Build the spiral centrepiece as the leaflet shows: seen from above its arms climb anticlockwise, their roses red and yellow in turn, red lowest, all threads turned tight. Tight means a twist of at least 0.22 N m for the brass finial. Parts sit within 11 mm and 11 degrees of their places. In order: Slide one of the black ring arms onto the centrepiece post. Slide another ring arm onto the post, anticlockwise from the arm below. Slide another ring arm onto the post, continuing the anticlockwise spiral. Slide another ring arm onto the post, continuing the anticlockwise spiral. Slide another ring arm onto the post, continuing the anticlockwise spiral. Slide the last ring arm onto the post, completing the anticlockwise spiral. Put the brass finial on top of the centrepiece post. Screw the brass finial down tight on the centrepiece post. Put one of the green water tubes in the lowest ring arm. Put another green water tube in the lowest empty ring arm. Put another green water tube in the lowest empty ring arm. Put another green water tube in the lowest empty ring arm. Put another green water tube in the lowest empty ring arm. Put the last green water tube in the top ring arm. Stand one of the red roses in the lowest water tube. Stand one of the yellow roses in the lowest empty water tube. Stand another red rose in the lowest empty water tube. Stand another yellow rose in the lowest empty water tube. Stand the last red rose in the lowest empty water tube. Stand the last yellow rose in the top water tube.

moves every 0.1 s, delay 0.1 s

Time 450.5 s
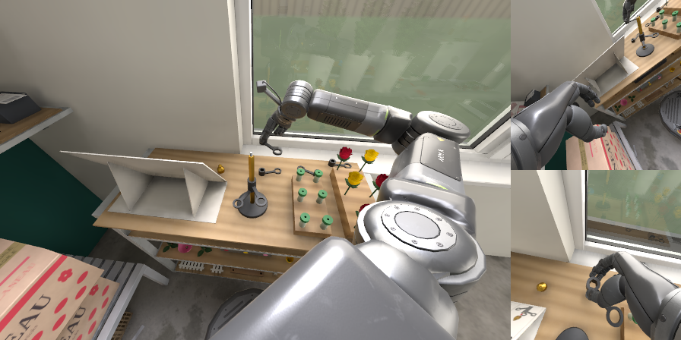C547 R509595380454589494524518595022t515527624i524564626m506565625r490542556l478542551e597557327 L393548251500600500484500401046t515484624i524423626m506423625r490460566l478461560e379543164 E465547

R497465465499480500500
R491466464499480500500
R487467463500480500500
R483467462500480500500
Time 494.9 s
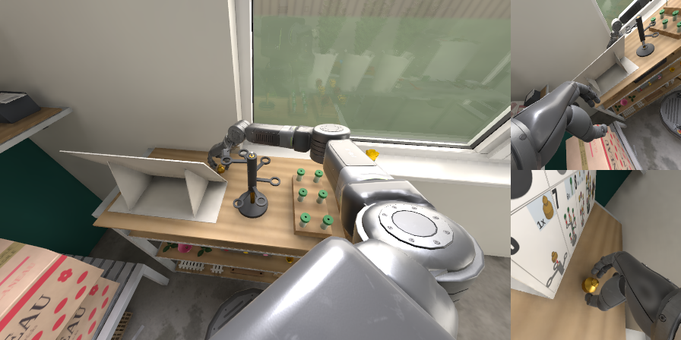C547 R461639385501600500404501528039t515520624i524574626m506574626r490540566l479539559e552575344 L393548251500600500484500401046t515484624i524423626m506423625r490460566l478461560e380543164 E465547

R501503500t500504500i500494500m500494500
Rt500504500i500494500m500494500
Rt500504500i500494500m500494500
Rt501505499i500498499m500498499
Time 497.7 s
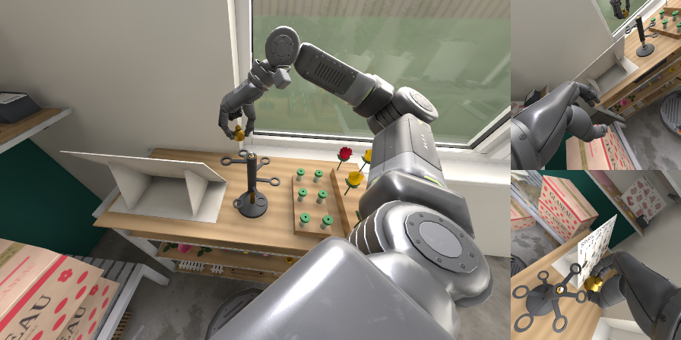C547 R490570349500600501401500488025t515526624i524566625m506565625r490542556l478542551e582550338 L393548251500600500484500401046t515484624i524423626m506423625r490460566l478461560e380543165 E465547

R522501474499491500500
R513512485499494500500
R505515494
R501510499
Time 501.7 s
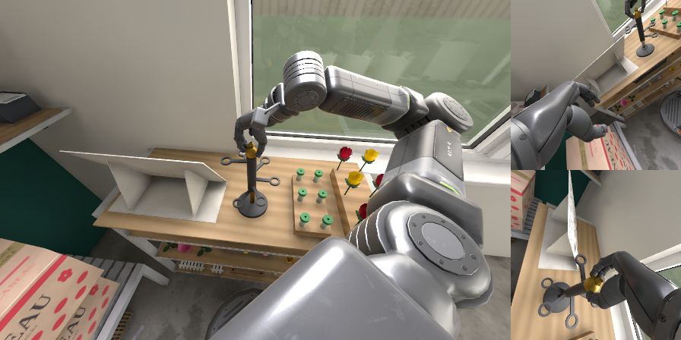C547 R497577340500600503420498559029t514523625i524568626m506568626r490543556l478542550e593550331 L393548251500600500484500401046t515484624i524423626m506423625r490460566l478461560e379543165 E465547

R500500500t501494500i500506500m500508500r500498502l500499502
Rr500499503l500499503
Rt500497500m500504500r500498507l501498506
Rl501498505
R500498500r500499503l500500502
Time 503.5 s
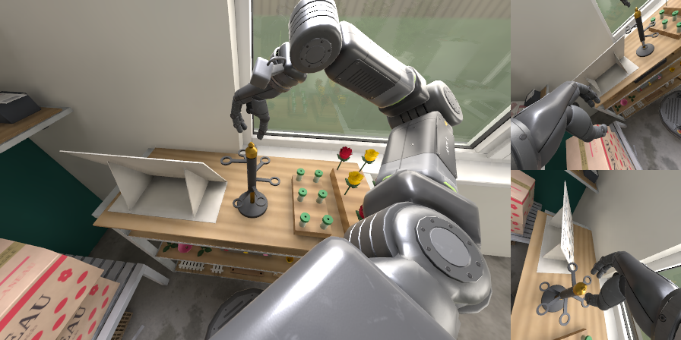C547 R497561340500600503420498559040t515519625i524574626m506574626r490541566l478539560e588546334 L393548251500600500484500401046t515484624i524423626m506423625r490460566l478461560e380543165 E465547

R501500501
R503501501499499500500
R504502502498498500500
R505503502497498500500
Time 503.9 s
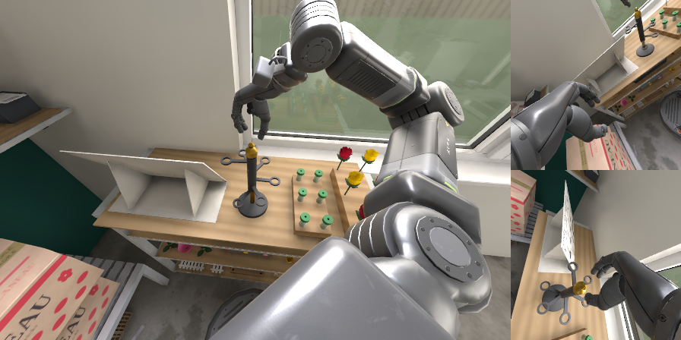C547 R498561340500600501419499559040t515519625i524574626m506574626r490541566l478539560e589546333 L393548251500600500484500401046t515484624i524423626m506423625r490460566l478461560e380543165 E465547

R507503503497498500500e505507497
R509504503497498500500e506511497
R510504504496497500500e507511496
R511505504496497500500e509509494
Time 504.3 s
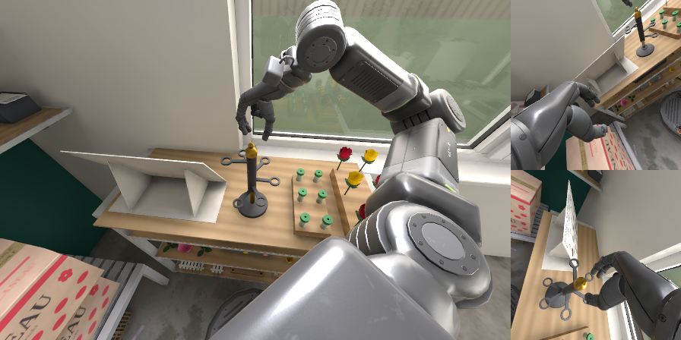C547 R501563341500600497417502556040t515519625i524574626m506574626r490541566l478539560e591549332 L393548251500600500484500401046t515484624i524423626m506423625r490460566l478461560e380543165 E465547

R512505505496497500500e510507493
R514505505496497500500e511508493
R516504505496496500500e511508491 Le499501501
R517505505496496500500e512506489
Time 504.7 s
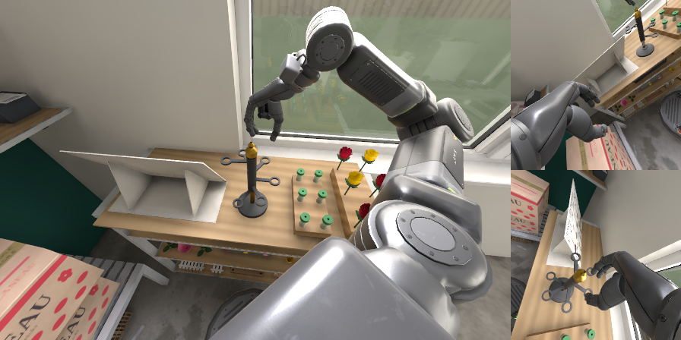C547 R506565342500600491415505552040t515519625i524574626m506574626r490541566l478539560e595552329 L393548251500600500484500401046t515484624i524423626m506423625r490460566l478461560e380543165 E465547

R518504505496496499500e513504488 Le501498498
R519504505497496499500e513502487
R520502505497495500500e513501487 Le500499499
R521501505498495500500e513498486
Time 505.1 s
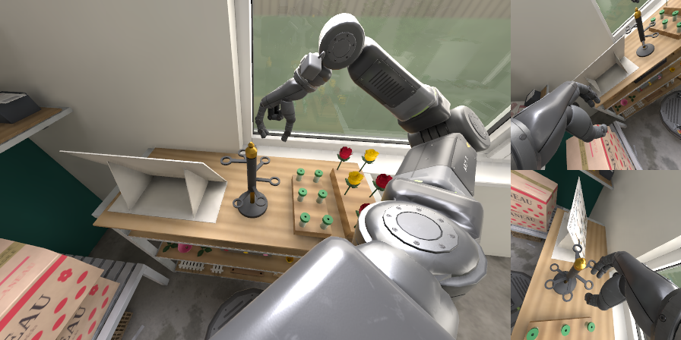C547 R514566344501599486412508547040t515519625i524574626m506574626r490541566l478539560e601554324 L393548251500600500484500401046t515484624i524423626m506423625r490460566l478461560e380542164 E465547

R521500505498494499500e512495487
R520498504499494499500
R519496503499493499500
R517495503500493498500e507491491
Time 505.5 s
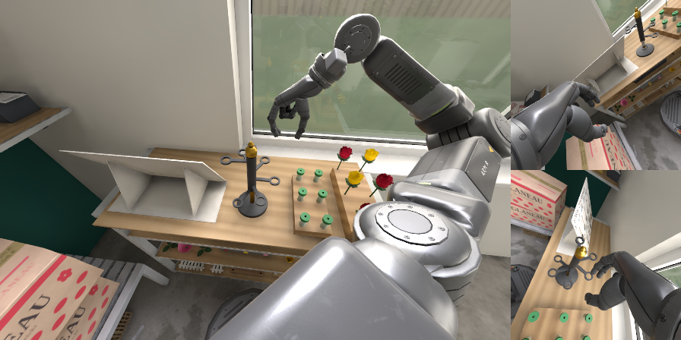C547 R523566346503599484408509539040t515519625i524574626m506574626r490541566l478539560e606552318 L393547251500600500484500401046t515484624i524423626m506423625r490460566l478461560e379542165 E465547

R515493503501492498500e504493495
R512492503502491498500e500498499
R509491502502490498500e496505505
R506489502503489498500
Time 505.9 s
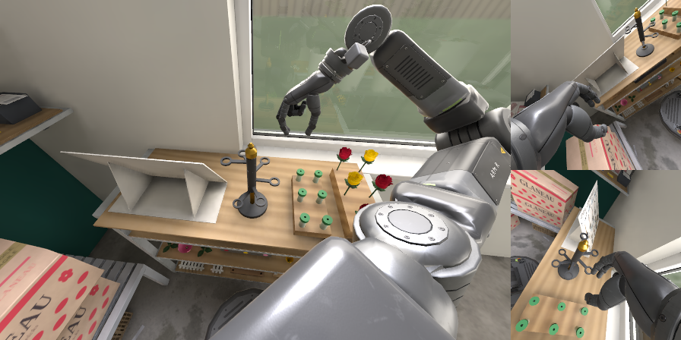C547 R529564347507599486405511528040t515519625i524574626m506574626r490541566l478539560e608551316 L393548251500600500484500401046t515484624i524423626m506423625r490460566l478461560e379543164 E465547

R502487502503488498500e506448482
R498487501503487498500e506439480
R492484500504483497500e500431484
R481479498505477496500e489432496
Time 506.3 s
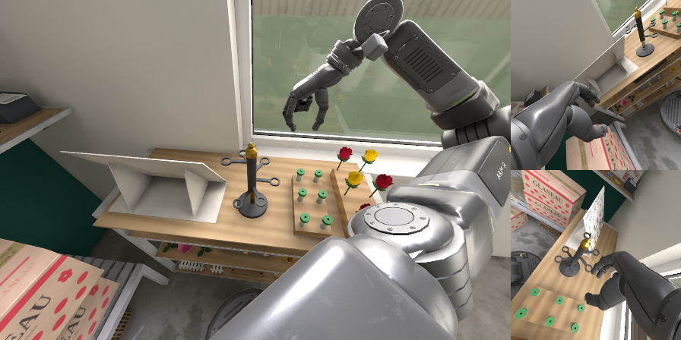C547 R533562348508599489403510520040t515519625i524574626m506574626r490541566l478539560e609549314 L393548251500600500484500401046t515484624i524423626m506423625r490460566l478461560e379543164 E465547

R471479498506472496500e479438507
R464480497505470497500e474447514
R462484497503471499500e472461518
R465489497502475501500e474474518
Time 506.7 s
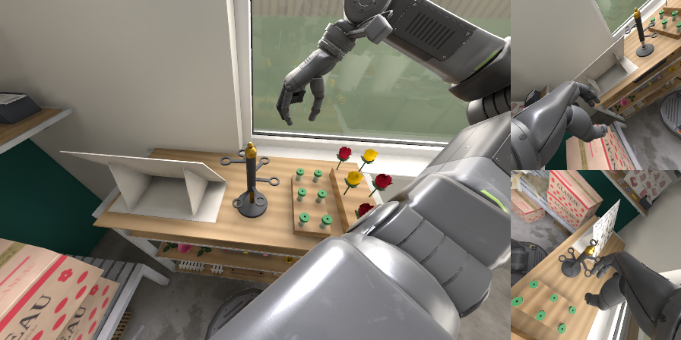C546 R527555347514599498401513494040t515519625i524574626m506574626r490541566l478539560e606532313 L393548251500600500484500401046t515484624i524423626m506423625r490460566l478461560e379543165 E465547

R473494497501481502500e480487515
R478495496500485502500e483491513
R479497495499485503500e483493513
R479498495499486503500e484495512
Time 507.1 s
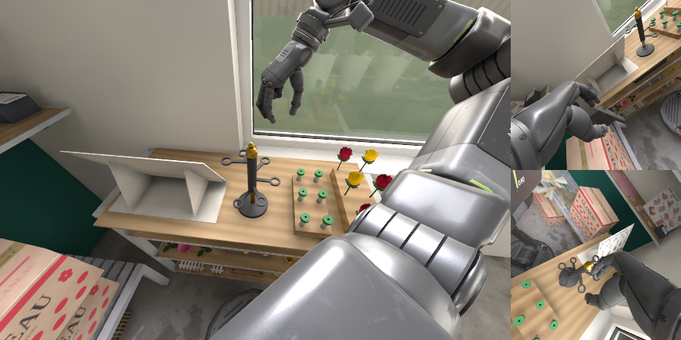C547 R515552346512599502406512467040t515519625i524574626m506574626r490541566l478539560e597523320 L393548251500600500484500401046t515484624i524423626m506423625r490460566l478461560e380543165 E465547

R478498494499486503500e484497512
R479499494499487503500e484498512
R481499494499488504500e486499511
R483500494498490504500e487500510
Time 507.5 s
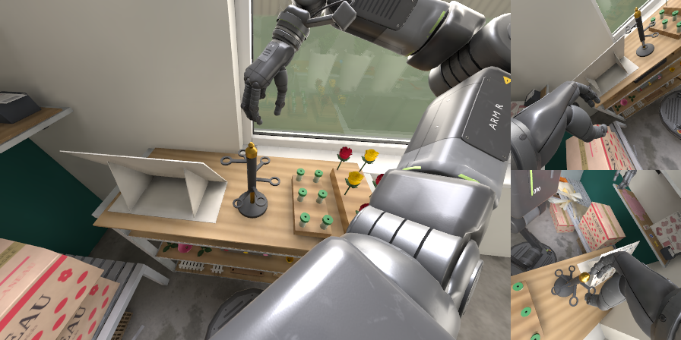C547 R506552343507600503414508449040t515519625i524574626m506574626r490541566l478539560e590521325 L393548251500600500484500401046t515484624i524423626m506423625r490460566l478461560e380543165 E465547

R485500495498491503500e488501509
R487500496498492503500e489501508
R489500496499493503500e491500506
R491500496499495502500e494502505
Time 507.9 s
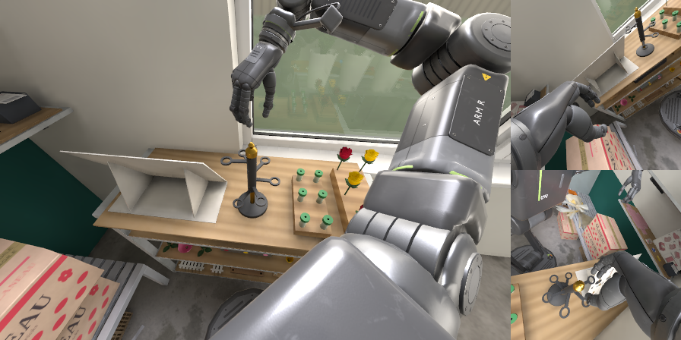C547 R500552341502600501421502439040t515519625i524574626m506574626r490541566l478539560e585521329 L393548251500600500484500401046t515484624i524423626m506423625r490460566l478461560e380543164 E465547

R494500497499497502500
R497500499499498501500
R499499500
hold
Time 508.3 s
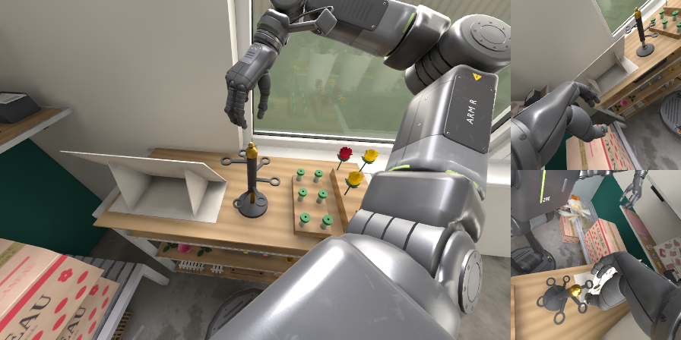C547 R498552340500600500424500435040t515519625i524574626m506574626r490541566l478539560e583522330 L393548251500600500484500401046t515484624i524423626m506423625r490460566l478461560e380543164 E465547

hold
R500507500t500499500i499501500m500501500
R500514500
R501522500
R501526500
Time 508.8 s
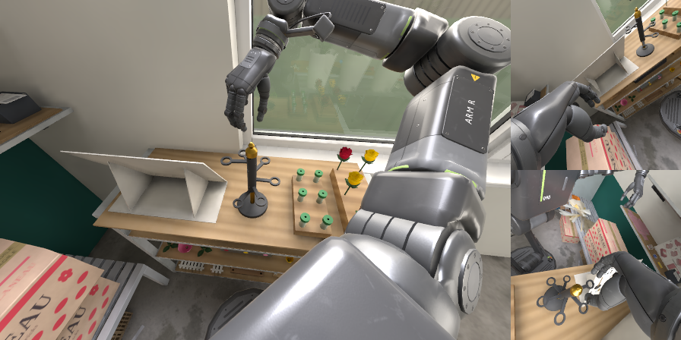C547 R498555340500600500424500435041t515519625i524575626m506575626r490541566l478539560e583522330 L393548251500600500484500401046t515484624i524423626m506423625r490460566l478461560e380543165 E465547

R500528500
R500528500
R501528500
R501528500
